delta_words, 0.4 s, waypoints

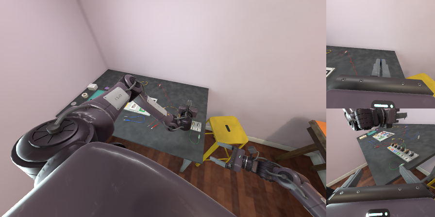R 294 621 191, -75 39 53, 64 22 74, 110. L 179 560 499, 29 23 93, 95 1 -30, 4. Base. Camera 1538, 0 78 62, 100 0 0

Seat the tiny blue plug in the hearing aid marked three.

R right 0 tipaway 0 L left 20 down 80 near 40 tipaway 4 tipright 1 close 4 B500500500
